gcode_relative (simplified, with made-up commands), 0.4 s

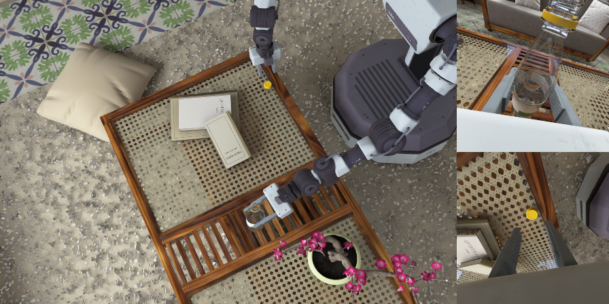R 509 -219 431, 1 13 -99, -99 14 1, 45. L 829 282 456, 96 6 -26, 6 -100 1, 54. Camera 989 757 2193, -11 -39 -92, -90 43 -8

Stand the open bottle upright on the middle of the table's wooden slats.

T2 G91 G1 X0.6 Y-0.3 Z0.1 A0.5 B-0.1 C0.0 S82.4
